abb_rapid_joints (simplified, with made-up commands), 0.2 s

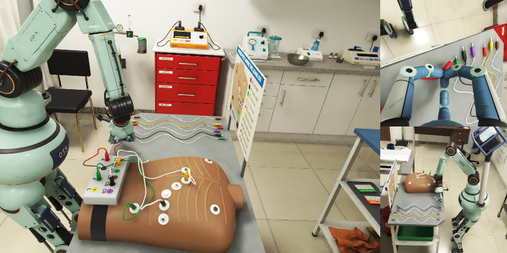R joints 9 32 132 52 37 -105, 305 64 34, -14 49 -86, 72 65 25, 1, tips 0 -9 132, 7 4 129, -6 6 133. Torso joints 303. Base. Camera 538 -828 631, 5 86 -50, 100 -2 6
MoveAbsJ [9.2,31.9,131.8,52.4,36.6,-104.6], v10, fine, tool0;
g_MoveTo 1.5;
Set_thumb [0.0,-9.5,132.0];
Set_index [7.4,3.5,129.5];
Set_middle [-6.2,5.9,132.7];
Set_torso [302.9];
Set_base [0.0,0.0,0.0];

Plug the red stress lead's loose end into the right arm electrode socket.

g_MoveTo 0.0;
Set_thumb [0.0,-3.5,129.0];
Set_index [3.6,1.8,127.7];
Set_middle [0.8,-0.2,126.7];
Set_base [-0.1,0.2,0.0];
